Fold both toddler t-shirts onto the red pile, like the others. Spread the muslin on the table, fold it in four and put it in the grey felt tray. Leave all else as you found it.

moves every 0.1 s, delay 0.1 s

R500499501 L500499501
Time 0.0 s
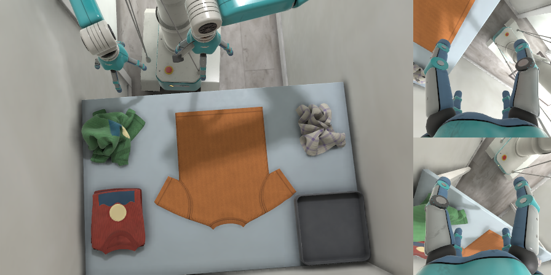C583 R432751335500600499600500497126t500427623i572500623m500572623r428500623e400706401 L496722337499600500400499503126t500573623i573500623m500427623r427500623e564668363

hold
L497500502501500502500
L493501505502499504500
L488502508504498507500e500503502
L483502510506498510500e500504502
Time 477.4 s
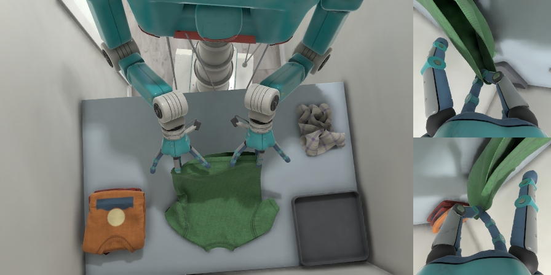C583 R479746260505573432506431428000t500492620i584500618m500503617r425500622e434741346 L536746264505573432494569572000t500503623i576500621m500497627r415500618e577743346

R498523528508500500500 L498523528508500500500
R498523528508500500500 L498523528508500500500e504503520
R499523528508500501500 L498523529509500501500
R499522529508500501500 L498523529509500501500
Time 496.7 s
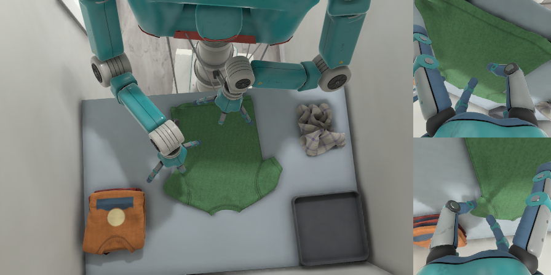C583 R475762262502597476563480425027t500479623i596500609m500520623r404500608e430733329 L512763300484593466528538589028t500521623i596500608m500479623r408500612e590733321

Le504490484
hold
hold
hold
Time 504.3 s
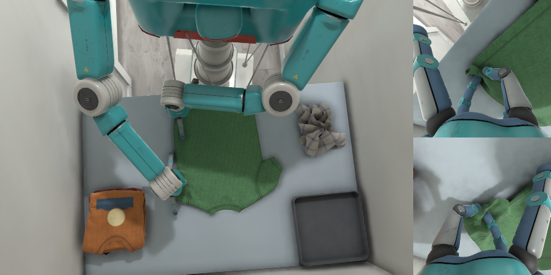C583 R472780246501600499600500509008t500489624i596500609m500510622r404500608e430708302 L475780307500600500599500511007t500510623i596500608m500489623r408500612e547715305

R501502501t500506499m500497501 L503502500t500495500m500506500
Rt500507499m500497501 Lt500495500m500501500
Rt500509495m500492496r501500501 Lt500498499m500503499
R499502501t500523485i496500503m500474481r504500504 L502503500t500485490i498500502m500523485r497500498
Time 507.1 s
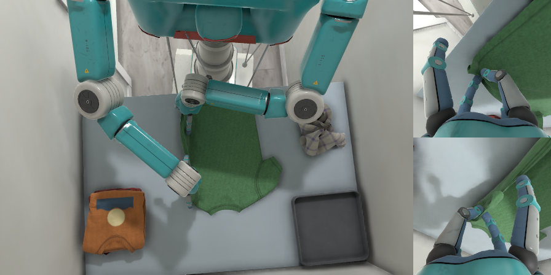C583 R487763248501600496600499509000t500494624i576500622m500507622r425500622e433703299 L482773308481598498598519511000t500506623i575500622m500493624r419500620e564717301

R502498501
hold
hold
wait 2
R503499501499500500500 L501499501500500501500
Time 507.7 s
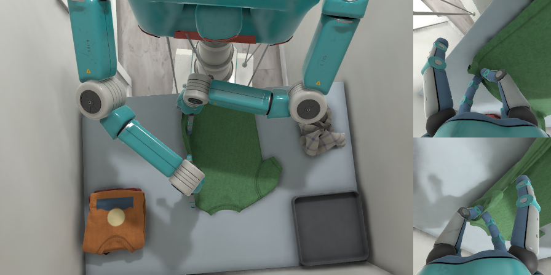C583 R488763248501600496600499509000t500494624i576500622m500507622r425500622e434703299 L482772308480598498597520511000t500506623i575500622m500493624r419500620e564717301

R506499502 L502499501500500502500
R511500503498500499500 L503499501499500504500
R514500502497500499500 L504499502499500505500
R516502503497500499500 L505500502500500506500
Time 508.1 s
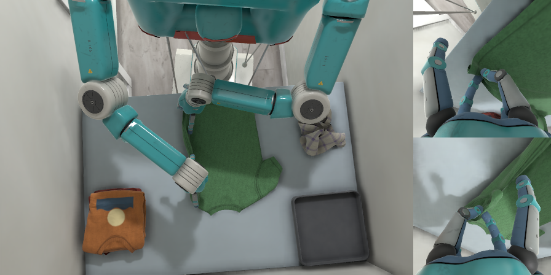C583 R492763248502600493600499509000t500494624i576500622m500507622r425500622e436703300 L483772308475597497596525511000t500506623i575500622m500493624r419500620e568718301

R517503503497500499500 L505500501500500506500
R517505504497500499500 L505500501499500506500
R515505503496500499500 L505500502499500507500
R514505503496500499500 L506501502499500507500
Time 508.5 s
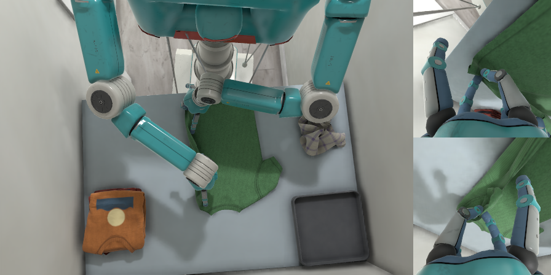C583 R499766249503599488600498509000t500494624i576500622m500507622r425500622e440705300 L485773308466594496593534511000t500506623i575500622m500492624r419500620e575720302

R514506503497500499500 L505502502499500507500
R514508502497500499500 L505503502500500507500
R513510502497500499500 L505504501499500507500
R511511502 L505505502499500506500
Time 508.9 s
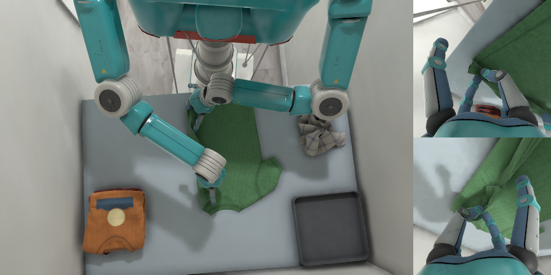C583 R505770250505599484600497509000t500494624i576500622m500507622r425500622e445706302 L487775309456590495589544510000t500505623i575500622m500492624r419500620e582722305

R509510502498500499500 L505505502499500505500
R507507502 L503504502500500504500
R504505502 L502502501500500503500
R502502501499500500500
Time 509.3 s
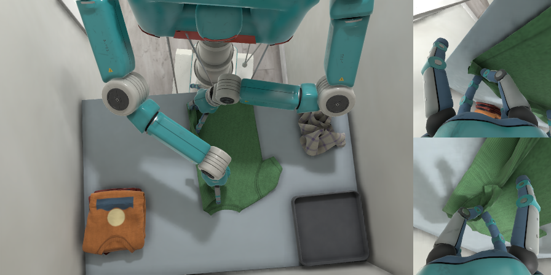C583 R508774250505598482599496509000t500494624i576500622m500507622r425500622e448707303 L488777309451587494586549510000t500505623i575500622m500492624r419500620e586723307

hold
L500499500
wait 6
L500499501
hold
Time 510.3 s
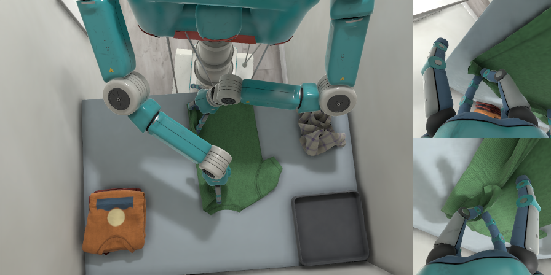C583 R508774250506598481599496509000t500494624i576500622m500507622r425500622e448707303 L488777309451587494586550510000t500505623i575500622m500492624r419500620e587723307

R500499501
Rt500529474i502500499m500464464r497500499 L500499501499500499500t500473476i503500499m500539459
Rt500510489i510500494m500484485r489500494 L500498501499500498500t500491491i509500495m500520483r491500494
R499499500500500499500t500488498i518500488m500510499r486500492 L499497501499500495500t500513499i517500490m500491497r486500490
R499499500501499497500t500481500i517500489m500520502r485500491 L499497501498499492500t500520501m500482500r488500491
R499499501501499497500t500479501i513500491m500524503r487500491 L499497500497499490500t500522502i511500493m500477501r493500495
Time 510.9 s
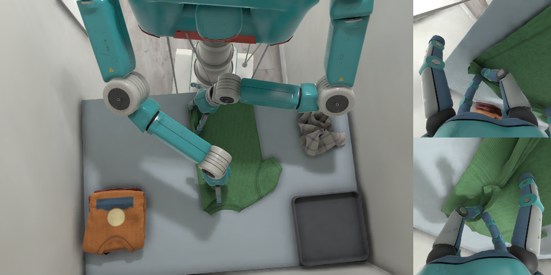C583 R508774250507598482599495510005t500489621i587500616m500508619r415500616e447708304 L488776309455589493589545510005t500510621i586500616m500492620r411500615e583723306

R499499501501500497500t500487501m500517503 L499496500496499488500t500513501i508500494m500483502r496500496
R500499501500500497500t500496500m500506501 L499497501497499487500t500504500m500493501r496500496
R500499501500500496500t500501500i501500499 L499498501498499487500t500499500m500499501
R501499500501499496500r499500499 L499499501498499487500i501500499
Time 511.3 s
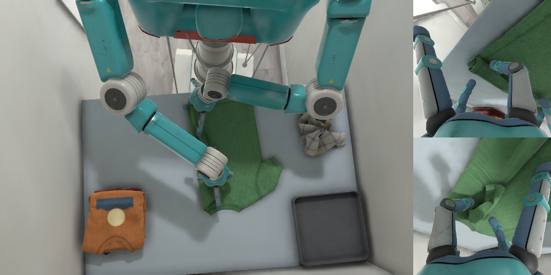C583 R508774251511598483599490510041t500473623i596500609m500527623r404500609e445709304 L488776309472595489595529509041t500527623i596500609m500473623r406500610e573721304

R501499500501499496500m500499500 L499499500498499487500
R501499501500500496500 L499499501499499488500m500501500
R501499501500500496500 L498500501499499489500
R501499501500500497500 L498500501499499491500
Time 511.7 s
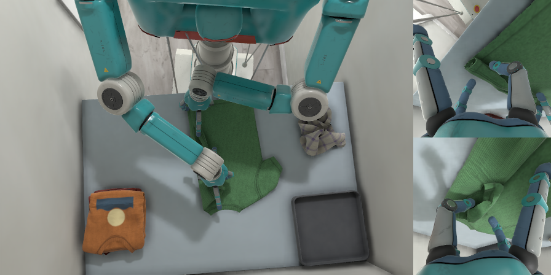C583 R508774250518597484598484511039t500474623i595500610m500526623r405500610e443710304 L488776309490599486599511510039t500526623i596500609m500474623r404500608e563719303

R502499501501500498500 L499500500500500494500
L500499500500500497500
hold
hold
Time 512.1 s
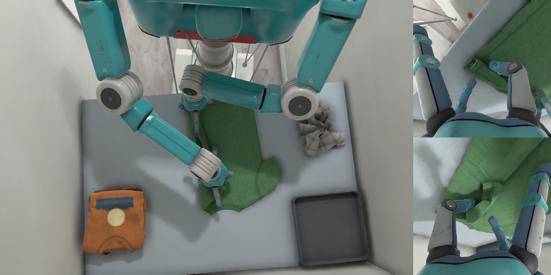C583 R509774250520597485598481511039t500474623i595500610m500526623r405500610e443710305 L488776309498599486599503511039t500526623i596500608m500474623r404500608e560719303

hold
R501499501 L501501501500500498500
R503500501500500499500 L502502501500500497500
R505500501 L503501501501500496500
R506500502499499498500 L505500501501499495500
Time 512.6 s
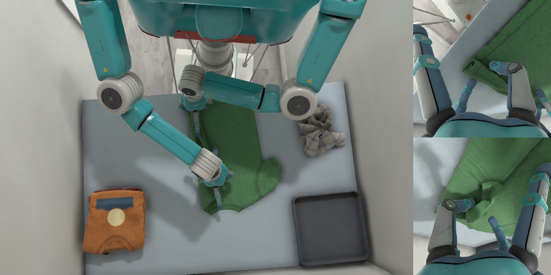C583 R510775251521597485598481511039t500474623i595500610m500526623r405500610e444710305 L489777309501599486599500511039t500526623i596500608m500474623r404500608e559719304

R507499501499499498500 L508500501501499495500
R507499501500500498500 L510499502501500495500
R509498501500500498500 L511498502501500496500
R509498502500500497500 L510498501501500496500
